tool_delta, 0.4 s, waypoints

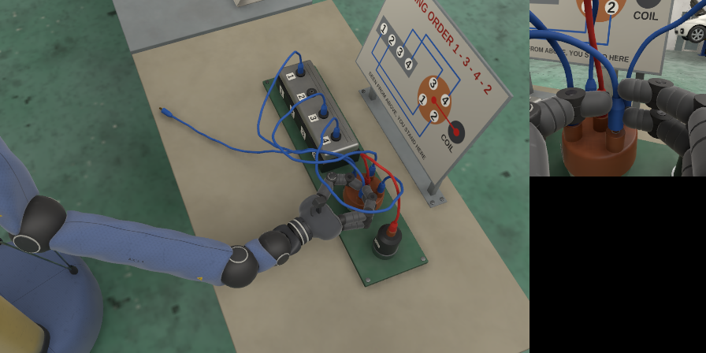R 225 1105 637, 82 0 57, 57 0 -82, 6, tips 0 -17 158, 15 9 159, -15 15 160. Base. Camera 1251, -1 85 52, 100 1 0

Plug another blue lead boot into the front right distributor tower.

R489500499500500500494t500512494i500491496m500489496 B500500500
